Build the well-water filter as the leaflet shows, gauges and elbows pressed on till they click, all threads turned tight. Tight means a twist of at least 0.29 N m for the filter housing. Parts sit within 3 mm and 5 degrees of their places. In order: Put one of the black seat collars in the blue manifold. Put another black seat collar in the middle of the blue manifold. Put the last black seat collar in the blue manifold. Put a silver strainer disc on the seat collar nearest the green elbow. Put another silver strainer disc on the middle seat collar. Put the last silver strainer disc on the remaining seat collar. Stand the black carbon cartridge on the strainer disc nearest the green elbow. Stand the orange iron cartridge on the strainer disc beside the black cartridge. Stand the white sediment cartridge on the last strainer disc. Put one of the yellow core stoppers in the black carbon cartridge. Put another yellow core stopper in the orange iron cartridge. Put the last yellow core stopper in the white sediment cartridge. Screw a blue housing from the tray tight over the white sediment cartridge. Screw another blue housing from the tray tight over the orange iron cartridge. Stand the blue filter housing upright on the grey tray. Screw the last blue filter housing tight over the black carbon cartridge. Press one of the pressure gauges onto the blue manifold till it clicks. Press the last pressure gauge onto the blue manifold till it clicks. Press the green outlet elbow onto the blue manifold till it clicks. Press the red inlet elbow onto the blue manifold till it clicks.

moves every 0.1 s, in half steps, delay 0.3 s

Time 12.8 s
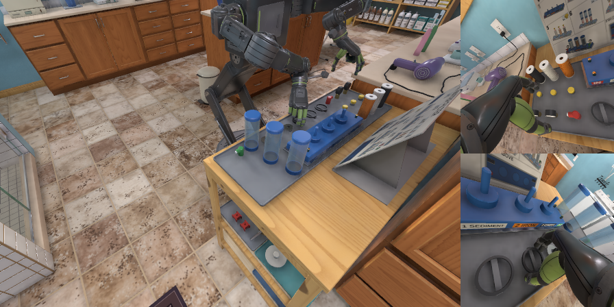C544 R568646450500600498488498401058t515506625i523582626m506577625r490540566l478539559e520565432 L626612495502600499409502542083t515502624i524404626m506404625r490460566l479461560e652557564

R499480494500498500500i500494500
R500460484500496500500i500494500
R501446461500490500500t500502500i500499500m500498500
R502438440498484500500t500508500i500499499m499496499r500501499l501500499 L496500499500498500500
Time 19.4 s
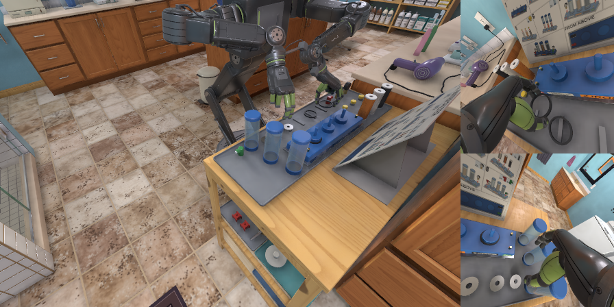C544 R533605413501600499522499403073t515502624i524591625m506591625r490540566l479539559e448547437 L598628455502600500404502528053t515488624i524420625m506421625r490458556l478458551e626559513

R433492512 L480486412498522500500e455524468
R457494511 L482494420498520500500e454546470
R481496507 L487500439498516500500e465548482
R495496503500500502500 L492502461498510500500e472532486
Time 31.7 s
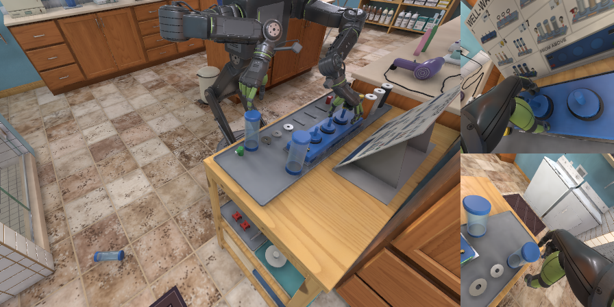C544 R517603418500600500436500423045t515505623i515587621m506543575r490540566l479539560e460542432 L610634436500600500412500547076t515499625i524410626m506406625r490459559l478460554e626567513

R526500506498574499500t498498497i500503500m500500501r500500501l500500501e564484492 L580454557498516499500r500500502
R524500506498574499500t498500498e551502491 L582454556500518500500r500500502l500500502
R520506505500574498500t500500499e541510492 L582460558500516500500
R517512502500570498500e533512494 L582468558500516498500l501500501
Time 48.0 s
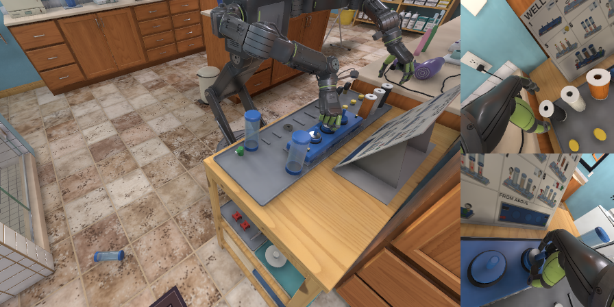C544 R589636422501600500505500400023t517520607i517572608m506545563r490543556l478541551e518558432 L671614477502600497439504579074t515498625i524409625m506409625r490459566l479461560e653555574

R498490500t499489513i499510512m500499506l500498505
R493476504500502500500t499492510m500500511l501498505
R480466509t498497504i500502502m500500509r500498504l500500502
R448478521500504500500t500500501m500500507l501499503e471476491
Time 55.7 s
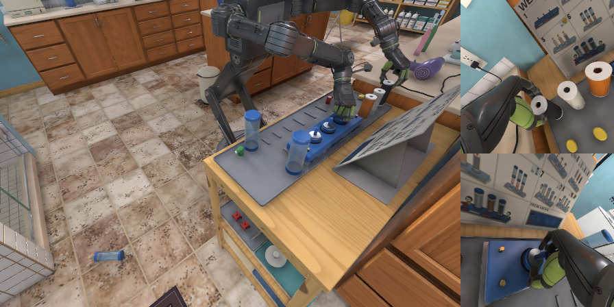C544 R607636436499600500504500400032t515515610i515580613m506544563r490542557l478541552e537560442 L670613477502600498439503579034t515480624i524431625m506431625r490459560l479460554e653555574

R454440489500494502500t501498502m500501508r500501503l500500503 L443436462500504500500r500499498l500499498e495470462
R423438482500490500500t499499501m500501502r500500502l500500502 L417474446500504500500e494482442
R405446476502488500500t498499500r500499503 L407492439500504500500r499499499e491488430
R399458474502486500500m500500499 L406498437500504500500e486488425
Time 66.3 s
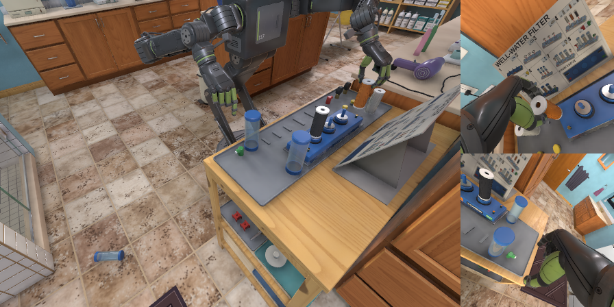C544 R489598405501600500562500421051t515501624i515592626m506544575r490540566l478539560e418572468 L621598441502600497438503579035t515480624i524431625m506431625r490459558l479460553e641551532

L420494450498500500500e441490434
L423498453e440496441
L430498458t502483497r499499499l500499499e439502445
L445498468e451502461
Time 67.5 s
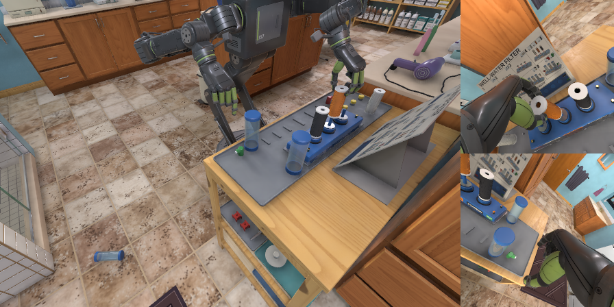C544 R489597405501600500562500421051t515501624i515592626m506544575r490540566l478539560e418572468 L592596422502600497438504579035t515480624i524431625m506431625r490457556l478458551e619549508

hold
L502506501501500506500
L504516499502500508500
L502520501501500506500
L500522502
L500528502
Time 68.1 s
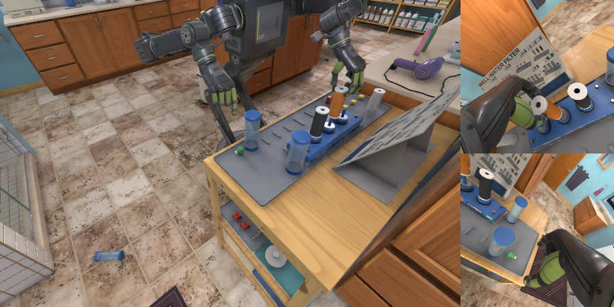C544 R489598405501600500562499421051t515501624i515592626m506544575r490540566l478539560e418572468 L592598422499600498438501579035t515480624i524431625m506431625r490457556l478458551e619551508

L499534504
L499528504
L501520504
L500508502
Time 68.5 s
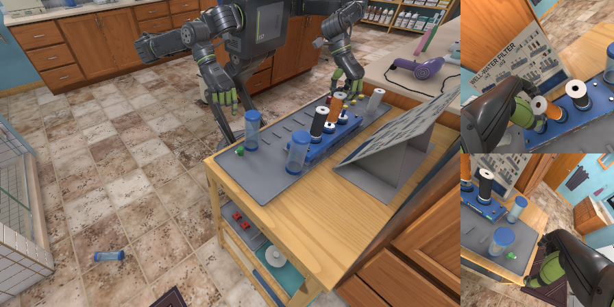C544 R489598405501600500562500421051t515501624i515592626m506544575r490540566l478539560e418572468 L592604422498600498438500579035t515480624i524431625m506431625r490457556l478458551e619555508

hold
hold
hold
L500500502500502500500t501491498i499505499m500504499
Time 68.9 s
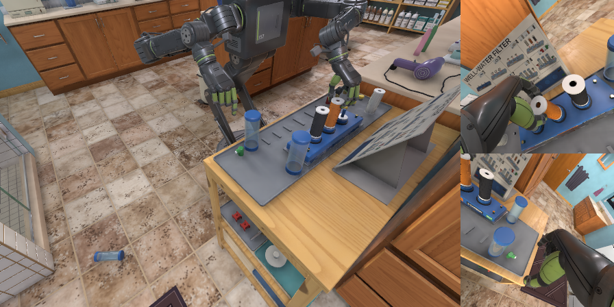C544 R489597405501600500562499421051t515501624i515592626m506544575r490540566l478539560e418572468 L592608422498600498438500579035t515480624i524431625m506431625r490457556l478458551e619556508

Lt500499500i500500501m500501500
Lt500502500i500498500m500498500
L501498504t500504500i500496500m500495500
L501496504t500509500i500487499m500488500r500501502l500501501
L501490504t500512500i500485500m500486501r501503503l501502505
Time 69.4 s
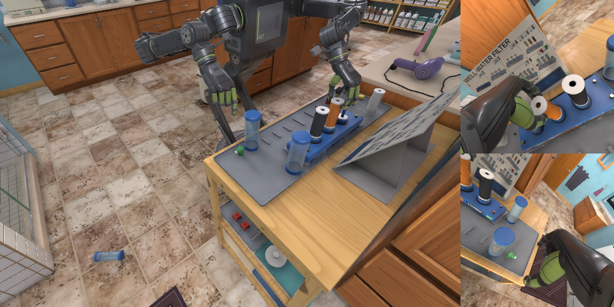C544 R489598405501600500562500421051t515501624i515592626m506544575r490540566l478539560e418572468 L592608422498600498439500579038t515482624i524430626m506430625r490457556l478458551e620556508

L503472505t500507500r500502506l500501503
L511462510i500496500m500495500r500501504l501501505
L538476528r500500503l500500503e531484525
L565498546500500498500t500499500r500500502l500500502e552492543
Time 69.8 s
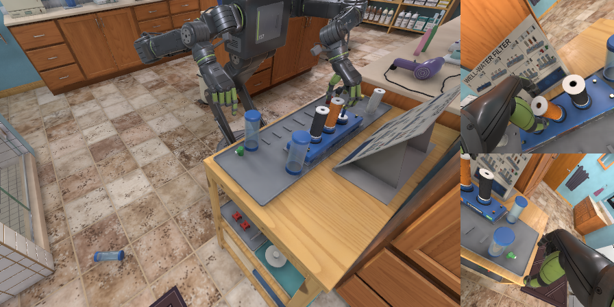C544 R489598405501600500562500421051t515501624i515592626m506544575r490540566l478539560e418572468 L593604422498600498439500579064t515493624i524414626m506415626r490460561l478459555e620555508

L579510555r500500502l500500502e561504555
L580514557r500500502e561508563
L580514557500500500500r500500502e555504565
L578512557r500500502l501501501
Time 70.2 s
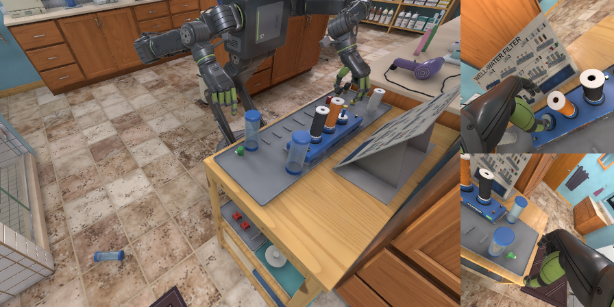C544 R489597405501600500562499421051t515501624i515592626m506544575r490540566l478539560e418572468 L604604430499600498439501579063t515492624i524414625m506414625r490460563l478460558e630554517

L578512557500500498500
L580514557
L582516556
L580514557e529504567
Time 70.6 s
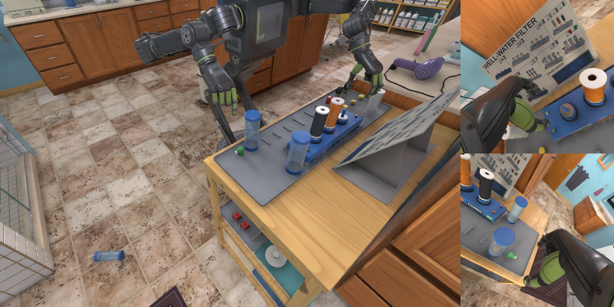C544 R489598405501600500562500421051t515501624i515592626m506544575r490540566l478539560e418572468 L622607442499600497439502579063t515492624i524414625m506414625r490460566l479461559e642555533

Re500500500 L580512557500498498500e525502568
L580512557e523508568
Re499494502 L575512554500500498500e520506563
L570516549e512506557
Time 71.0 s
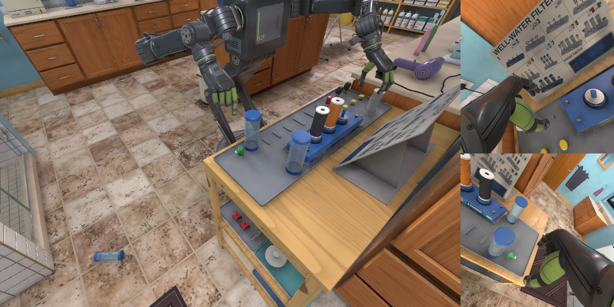C544 R489597405501600500562499421051t515501624i515592626m506544575r490540566l478539560e418573468 L642611456500600497439503579063t515492624i524414625m506414625r490460566l479461559e649558549

L553510538
L535500526
L518500514
hold
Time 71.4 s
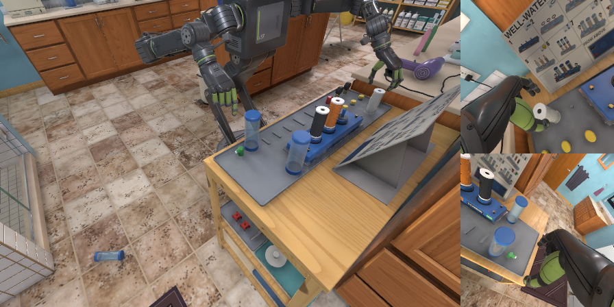C544 R489597405501600500562499421051t515501624i515592626m506544575r490540566l478539560e418572468 L656614466501600497439503579063t515492624i524414625m506414625r490460566l479461559e652559561

hold
hold
hold
hold
hold
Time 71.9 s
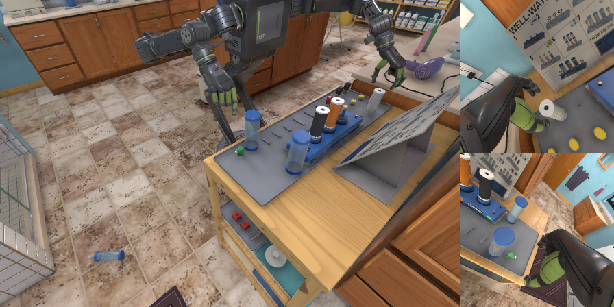C544 R489598405501600500562500421051t515501624i515592626m506544575r490540566l478539560e418572468 L657614466501600497439503579063t515492624i524414625m506414625r490460566l479461559e652559563

L499516502500500498500t500495500i500505500m500505500
L499532502
L499536502t500495500i500505500m500505500
L500532502t500496500i500505500m500505500
L499524502t500496500i500505500m500505500
L499514502t500496500i500505500m500505500
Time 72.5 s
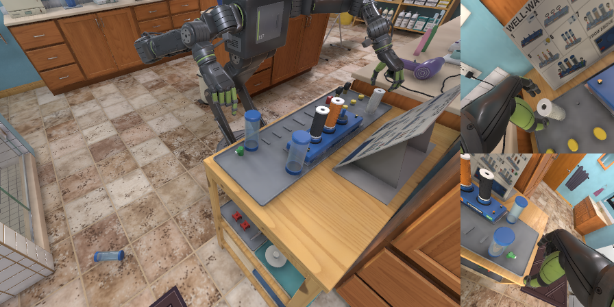C544 R489598405501600500562500421051t515501624i515592626m506544575r490540566l478539560e418572468 L657620466502600497439503579054t515487624i524419625m506419625r490460566l479461559e652562563

Lt500496500i500505500m500505500
L501500504t500496500i500505500m500505500
Lt500496500i500505500m500505500
Lt500496500i500505500m500505500
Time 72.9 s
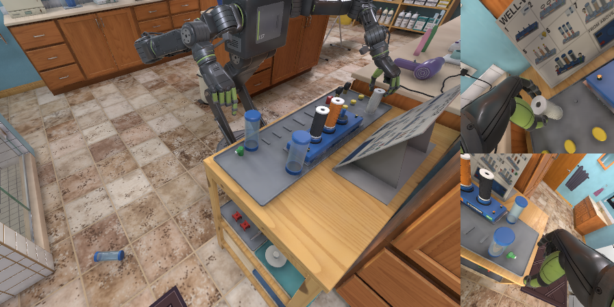C544 R489598405501600500562500421051t515501624i515592626m506544575r490540566l478539560e418572468 L657624466502600497439503579044t515483624i524425625m506425625r490460566l479461559e652564562

Lt500499500i500501500m500501500
Lt500492499i499503499m500502499r500499499l500500499
L499496502t501485497i499506498m500505498r500500497l500500497
L496478499t501482496i499508498m500508497
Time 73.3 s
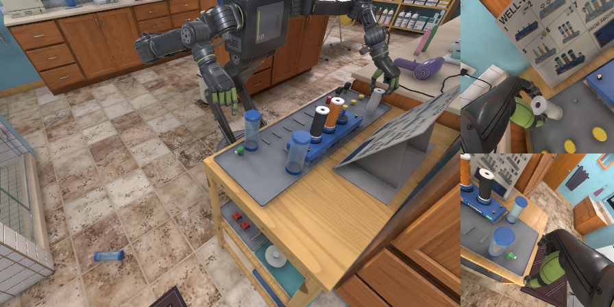C544 R489598405501600500562500421051t515501624i515592626m506544575r490540566l478539560e418572468 L657624466502600497439503579037t515481625i524429626m506429626r490460566l479461559e652564562

L488458495r500500497l501500497
L464450480500500498500t501483496i499510498m499509497r500500497e497474472
L437450462r500500497l501499498e491474449
Re497496503 L423452453r500500497l500500498e487476437
L421452454
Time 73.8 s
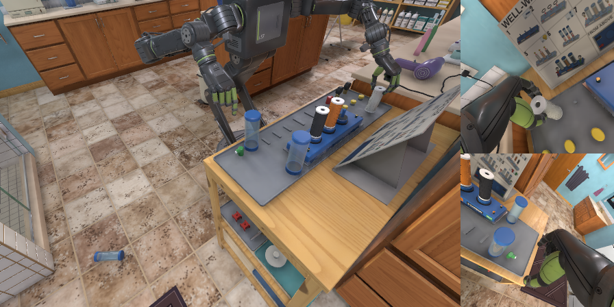C544 R489597405501600500562500421051t515501624i515592626m506544575r490540566l478539560e418572468 L655618465502600497438503579035t515479624i524430625m507429625r490460562l479461556e652560560

L423454455r500499497l500500498
L423450455
L423452455e469474433
L423454455r499499499l500499499e462470431
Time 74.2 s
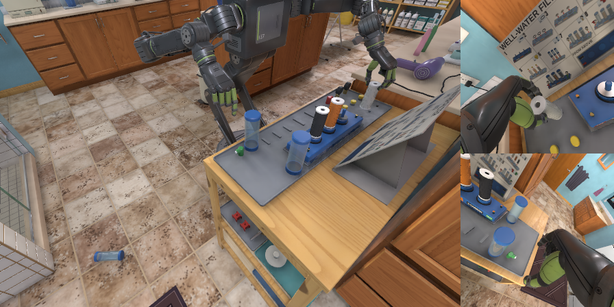C544 R489598405501600500562500421051t515501624i515592626m506544575r490540566l478539560e418571468 L638608454503600497439504579035t515479624i524430625m506430625r490460559l479460554e648556546

L423464455e458476432
L427476456e458488436
L444488466r500498499l500499499e466494453
L462496480498500500500e476498469
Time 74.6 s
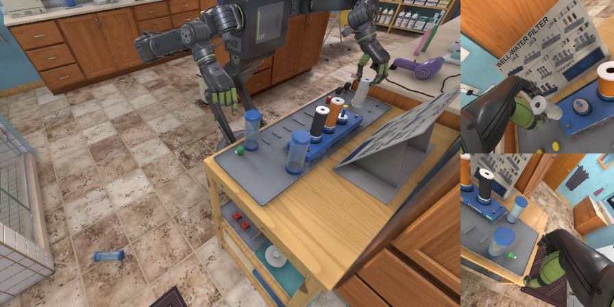C544 R489597405501600500562500421051t515501624i515592626m506544575r490540566l478539560e418571468 L618598442503600497439504579035t515479624i524430625m506430625r490459557l478459552e640550530

L482498492e485498481
hold
hold
hold
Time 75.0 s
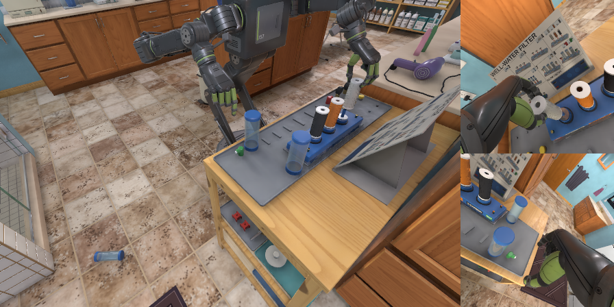C544 R489598405501600500562500421051t515501624i515592626m506544575r490540566l478539560e418571468 L609596436503600497438504579035t515479624i524430625m506430625r490457556l478458551e635549523

hold
hold
hold
L500506502500500502500
L500514500503500503500
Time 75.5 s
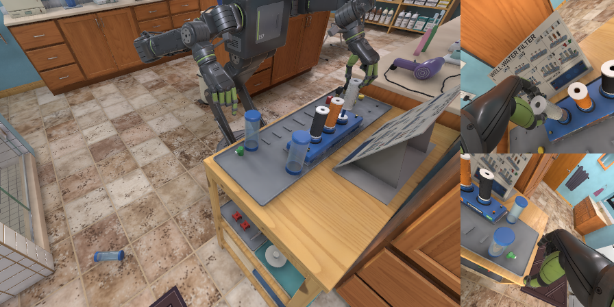C544 R489598405501600500562500421051t515501624i515592626m506544575r490540566l478539560e418571468 L609596436503600497438504579035t515479624i524430625m506430625r490457556l478458551e635549523

L500520500503500503500
L500522502
L500528502
L501532504
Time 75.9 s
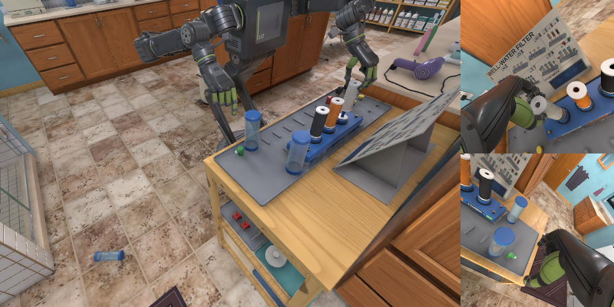C544 R489598405501600500562500421051t515501624i515592626m506544575r490540566l478539560e418571468 L609600436501600498438502579035t515479624i524430625m506430625r490457556l478458551e634551522

L499526504
L500516502
L500508502
hold
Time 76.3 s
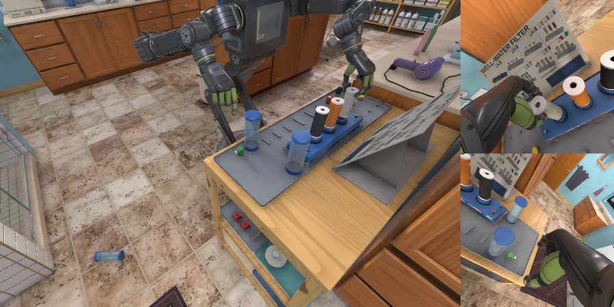C544 R489598405501600500562500421051t515501624i515592626m506544575r490540566l478539560e418571468 L609606436501600498438502579035t515479624i524430625m506430625r490457556l478458551e635555522

hold
Lt501491498i499505499m500504499
L500500502500502500500t499500500i500501500m500501500
Lt500502500i500498500m500498500
L499498504t500503500i500495500m500495500
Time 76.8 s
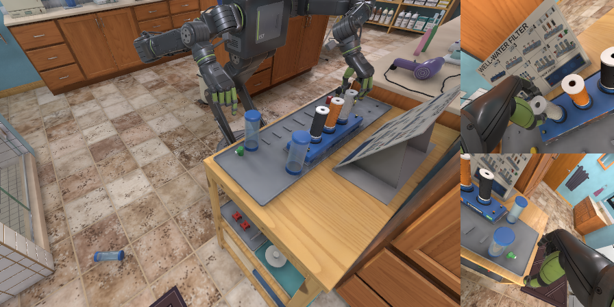C544 R489597405501600500562500421051t515501624i515592626m506544575r490540566l478539560e418571468 L609608436501600498439502579035t515480624i524430625m506430625r490457556l478458551e635555522

L499496504t500509500i500488500m500488500r500501502l500501501
L501490504i500489500r500503503l501503503
L503474503t500505500i500493500r500502506l500501504
L505462511i500498500r500501504l500501503
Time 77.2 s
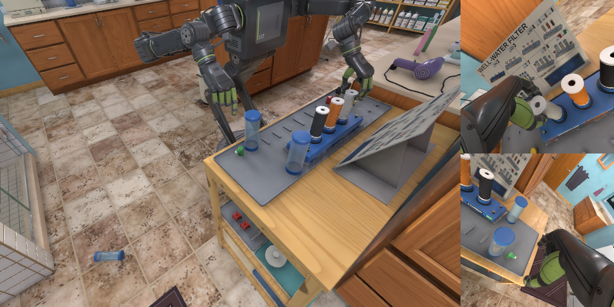C544 R489598405501600500562500421051t515501624i515592626m506544575r490540566l478539560e418571468 L609608436501600498439502579046t515484624i524424625m506424625r490457556l478458551e635556522

L520472538l500499504e522480532
L534496564r500500502e538490554
L541528572498500499500r500500502
L537552567r500500502l500500501
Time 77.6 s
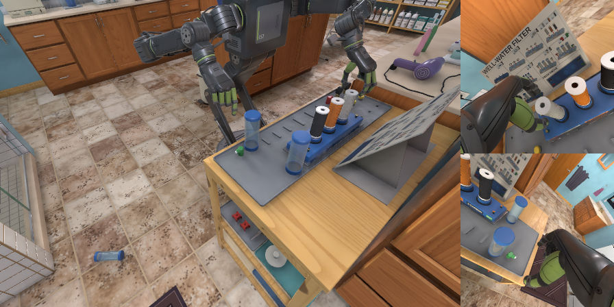C544 R489598405501600500562500421051t515501624i515592626m506544575r490540566l478539560e418571468 L611602439501600498439502579058t515490624i524417625m506417625r490460562l478460556e637552526

L534564562r500500502
L531566558500498500500r500500502
L531568558r500500502l501500501
L531566558e520530557
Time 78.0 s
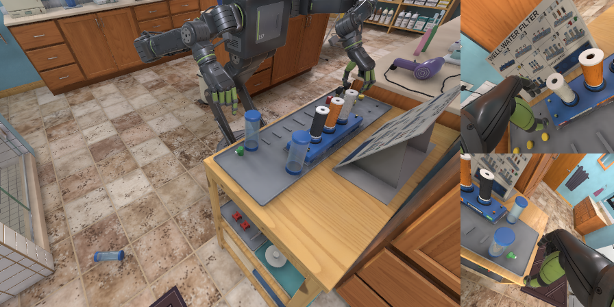C544 R489597405501600500562499421051t515501624i515592626m506544575r490540566l478539560e418571468 L620614455502600497439503579058t515490624i524417625m506417625r490460564l478460558e646557540

L530562556l501501501e515526552
L527556551500500498500e512522547
L520542538
L514528525
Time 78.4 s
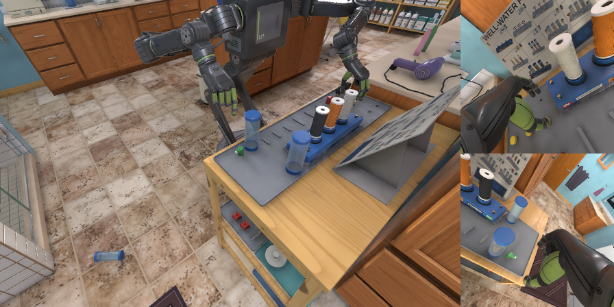C544 R489598405501600500562500421051t515501624i515592626m506544575r490540566l478539560e418572468 L626627466502600497439504579058t515490624i524417625m506417625r490460566l479460559e650565552

L508514515
hold
hold
hold
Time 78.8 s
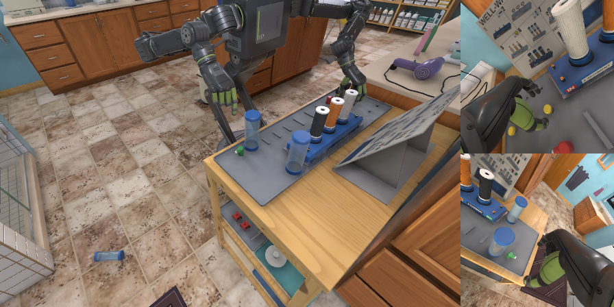C544 R489597405501600500562499421051t515501624i515592626m506544575r490540566l478539560e418571468 L629634472503600497439504579058t515490624i524417625m506417625r490460566l479461559e651568558

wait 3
L502516501t500495500i500505500m500505500
L502534501
L502540501498498500500t500495500i500505500m501505500
L502534500t500496500i500505500m501505500
L500524502t500496500i500505500m500505500
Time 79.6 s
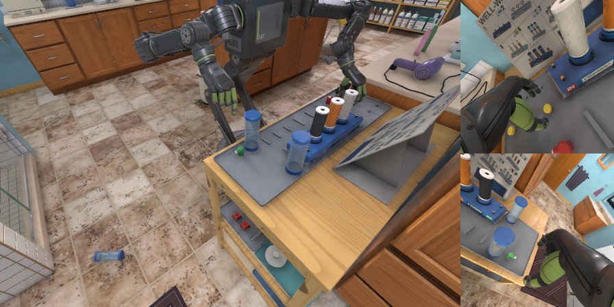C544 R489598405501600500562499421051t515501624i515592626m506544575r490540566l478539560e418571468 L629637472503600497439504579053t515487624i524420625m506420625r490460566l479461559e651570557

L499512502t500496500i500505500m500505500
L500504502t500496500i500505500m500505500
Lt500496500i500505500m500504500
Lt500496500i500505500m500505500
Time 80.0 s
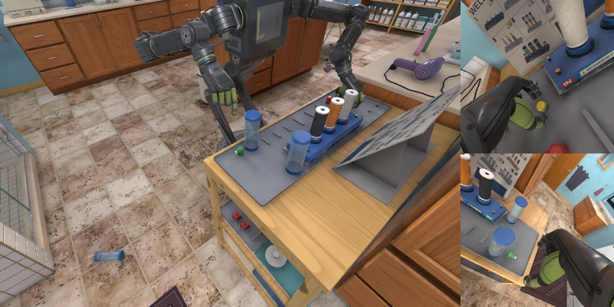C544 R489598405501600500562500421051t515501624i515592626m506544575r490540566l478539560e418571468 L630644472503600496438505578040t515481624i524427625m506427625r490460566l479461559e650573557

Lt500496500i500505500m500505500
Lt500496500i500505500m500505500
Lt500496500i500505500m500505500
Lt500495500i500506500m500505500
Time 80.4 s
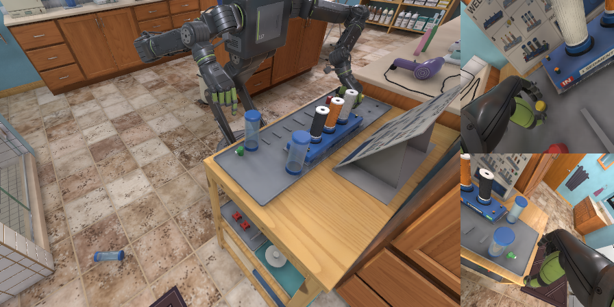C544 R489598405501600500562500421051t515501624i515592626m506544575r490540566l478539560e418571468 L630644472503600496438505578029t515477624i524433625m506433625r490460566l479461559e650574557

Lt500495500i500506500m500505500
Lt500500499i500502500m500505500
Lt500497499i499502499m500501499
L500496502t501491498i499504498m500501498r500500498l500500499
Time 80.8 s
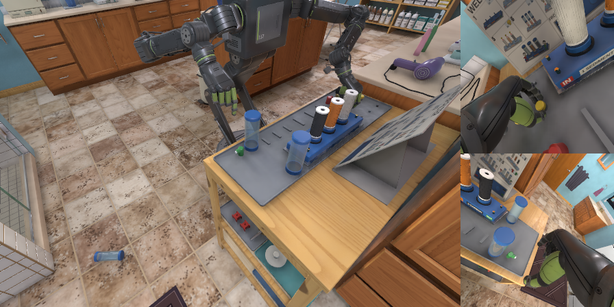C544 R489598405501600500562500421051t515501624i515592626m506544575r490540566l478539560e418571468 L630644472503600496438505578020t515473625i524439626m506438625r490460566l479461559e650574557

L499478502t501487497i499506498m500503498r500500497l500500497e501484496
L496454499t501487497m499504498r500500497
L484436483500502500500m499505498r500500497l501499497
L469426466500504500500i498507498r500500497
